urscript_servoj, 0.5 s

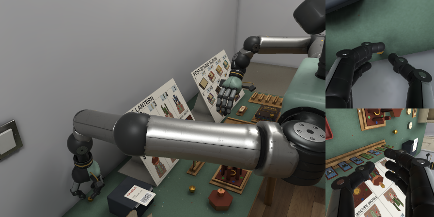R joints 93 86 -89 127 -59 34 53, 399 -231 196, 1 71 -71, 0 71 71, 18, tips 0 -18 145, 23 16 147, 0 17 146, -23 16 146. L joints 100 29 -124 60 -59 21 15, 697 295 52, 12 -7 -99, 37 93 -2, 29, tips 0 24 145, 23 -1 140, 0 -22 146, -23 -22 147. Torso joints 709. Base. Camera 55 793 785, 47 -74 -47, -86 -52 -5
servoj([1.6305, 1.5001, -1.5488, 2.2123, -1.0325, 0.5989, 0.9206]) # right
rq_move(219) # right
set_thumb([0.000, -0.018, 0.145]) # right
set_index([0.023, 0.016, 0.147]) # right
set_middle([0.000, 0.017, 0.146]) # right
set_ring([-0.023, 0.016, 0.146]) # right
servoj([1.7443, 0.5033, -2.1643, 1.0551, -1.0379, 0.3658, 0.2577]) # left
rq_move(197) # left
set_thumb([0.000, 0.024, 0.145]) # left
set_index([0.023, -0.001, 0.140]) # left
set_middle([0.000, -0.022, 0.146]) # left
set_ring([-0.023, -0.022, 0.147]) # left
set_torso([0.709])
set_base([0.000, 0.000, 0.0000])

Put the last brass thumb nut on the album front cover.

servoj([1.6303, 1.4991, -1.5490, 2.2110, -1.0325, 0.5989, 0.9202]) # right
set_middle([0.000, 0.017, 0.147]) # right
set_ring([-0.023, 0.017, 0.146]) # right
servoj([1.7011, 0.4669, -2.1713, 0.9951, -1.0159, 0.3663, 0.2496]) # left
rq_move(195) # left
set_thumb([0.000, 0.025, 0.145]) # left
set_index([0.023, 0.002, 0.139]) # left
set_middle([0.000, -0.023, 0.147]) # left
set_ring([-0.023, -0.023, 0.147]) # left
set_base([0.000, 0.000, 0.0001])
